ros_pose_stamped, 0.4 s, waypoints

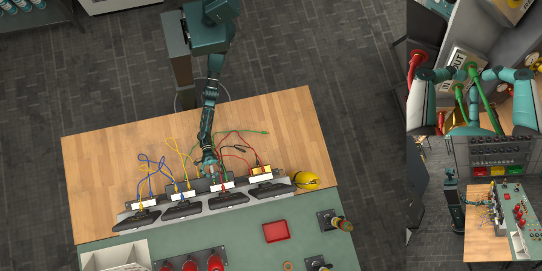R -76 -629 157, 0 -94 -33, 0 33 -94, 30, tips 0 -23 136, 21 12 136, -21 12 136. Base. Camera -122 -563 1482, 3 14 -99, 98 -22 0
pose: {position: {x: -0.0758, y: -0.6286, z: 0.1573}, orientation: {x: 0.000, y: -0.815, z: 0.580, w: 0.001}}
gripper: {position: 0.0305}
thumb: {thumb_x: 0.0000, thumb_y: -0.0227, thumb_z: 0.1361}
index: {index_x: 0.0209, index_y: 0.0121, index_z: 0.1359}
middle: {middle_x: -0.0206, middle_y: 0.0119, middle_z: 0.1362}
base: {forward: 0.0000, left: 0.0000, turn_left: 0.000}

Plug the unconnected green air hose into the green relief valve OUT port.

pose: {position: {x: -0.0757, y: -0.6287, z: 0.1574}, orientation: {x: 0.000, y: -0.815, z: 0.580, w: 0.001}}
gripper: {position: 0.0170}
thumb: {thumb_x: 0.0000, thumb_y: -0.0160, thumb_z: 0.1361}
index: {index_x: 0.0142, index_y: 0.0085, index_z: 0.1359}
middle: {middle_x: -0.0138, middle_y: 0.0083, middle_z: 0.1363}
